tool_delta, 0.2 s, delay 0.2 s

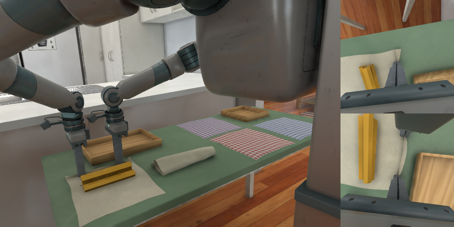R -218 399 827, 0 100 0, -52 0 85, 2. L -339 399 754, 0 100 0, -52 -1 85, 2. Base. Camera 413, -1 25 97, 100 5 0

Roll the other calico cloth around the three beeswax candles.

R499496495498500501503 L501496494499500501503 B500500500
